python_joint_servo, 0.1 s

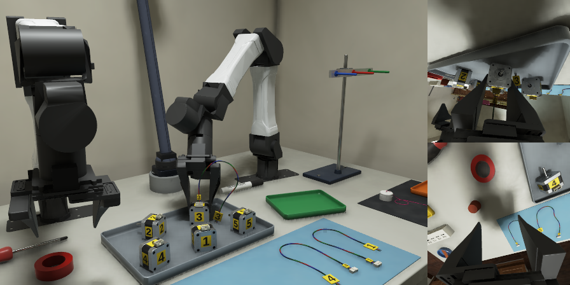R joints 1 26 72 83 92 3, 399 -297 127, -1 -3 -100, 4 100 -3, 75. L joints 67 3 127 17 113 32, 247 -13 36, 57 -30 -77, 47 88 0, 42. Camera 939 -328 366, -87 44 -23, 45 89 -1
right.servo_j([0.017, 0.451, 1.249, 1.454, 1.602, 0.058])
right.gripper.move(0.075)
left.servo_j([1.162, 0.059, 2.210, 0.293, 1.980, 0.552])
left.gripper.move(0.042)

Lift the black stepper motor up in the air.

left.gripper.move(0.032)
